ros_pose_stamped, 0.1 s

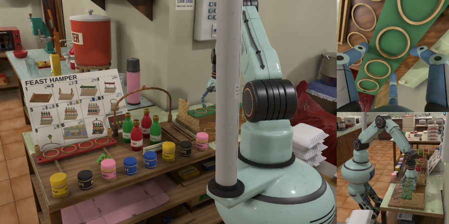R 478 -287 94, 1 0 -100, 100 -4 1, 86, tips 0 -61 146, 38 24 146, -40 24 147. Base. Camera -491 666 634, 75 -52 -40, -56 -83 3
pose: {position: {x: 0.4784, y: -0.2867, z: 0.0941}, orientation: {x: 0.719, y: 0.695, z: 0.004, w: 0.004}}
gripper: {position: 0.0857}
thumb: {thumb_x: 0.0000, thumb_y: -0.0609, thumb_z: 0.1464}
index: {index_x: 0.0383, index_y: 0.0236, index_z: 0.1464}
middle: {middle_x: -0.0398, middle_y: 0.0242, middle_z: 0.1467}
base: {forward: 0.0000, left: 0.0000, turn_left: 0.000}

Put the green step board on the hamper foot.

pose: {position: {x: 0.4784, y: -0.2867, z: 0.0901}, orientation: {x: 0.719, y: 0.695, z: 0.004, w: 0.004}}
gripper: {position: 0.0704}
thumb: {thumb_x: 0.0000, thumb_y: -0.0474, thumb_z: 0.1467}
index: {index_x: 0.0360, index_y: 0.0152, index_z: 0.1454}
middle: {middle_x: -0.0351, middle_y: 0.0144, middle_z: 0.1456}
base: {forward: -0.0002, left: 0.0002, turn_left: 0.000}
